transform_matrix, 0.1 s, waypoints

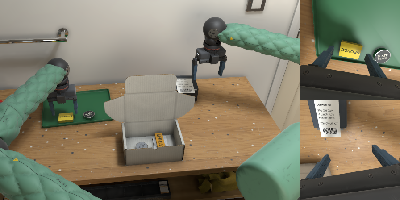R 776 -151 186, 0 0 -100, 0 -100 0, 110. L 857 445 45, 0 0 -100, -13 -99 0, 82. Base. Camera -259 436 952, 75 -24 -62, -29 -96 3
right matrix: 1.000 0.000 -0.002 0.776 0.000 -1.000 -0.003 -0.151 -0.002 0.003 -1.000 0.186; gripper: 0.110
left matrix: 0.991 -0.132 -0.001 0.857 -0.132 -0.991 0.000 0.445 -0.001 0.000 -1.000 0.045; gripper: 0.082
base: 0.000 0.000 0.000

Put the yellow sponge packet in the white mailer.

right matrix: 1.000 0.000 -0.002 0.776 0.000 -1.000 -0.002 -0.151 -0.002 0.002 -1.000 0.186
left matrix: 0.991 -0.131 -0.002 0.857 -0.131 -0.991 0.000 0.444 -0.002 0.001 -1.000 0.021
